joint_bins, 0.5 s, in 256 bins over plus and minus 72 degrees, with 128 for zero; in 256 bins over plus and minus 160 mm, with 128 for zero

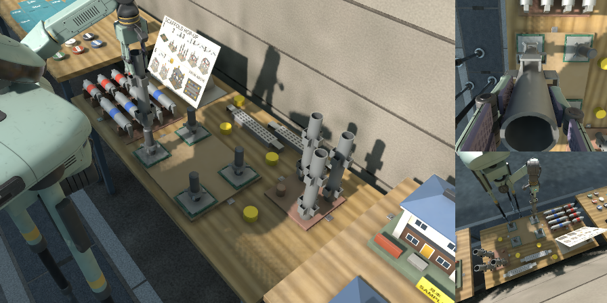R joints -70 114 58 97 60 115 67, 625 109 1107, 0 0 -100, 95 -31 0, 41. Torso joints 602. Base. Camera -138 -726 1770, 61 39 -69, 54 -84 0

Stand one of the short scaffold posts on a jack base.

126 127 128 128 128 128 130 67 128 128 128 128
